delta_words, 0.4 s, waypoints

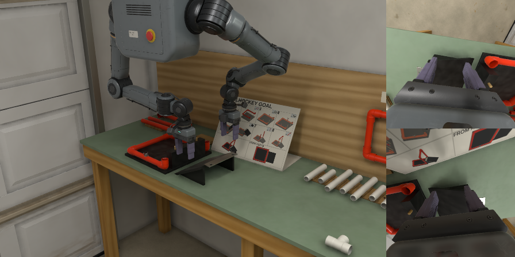R 144 725 1798, 0 100 0, 68 0 -74, 64. L -63 726 1604, 0 100 0, -68 0 74, 64. Base. Camera 873, -1 36 93, 100 4 0

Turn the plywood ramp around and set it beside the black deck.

R down 42 tipaway 0 L left 1 down 41 tipaway 0 B500500500
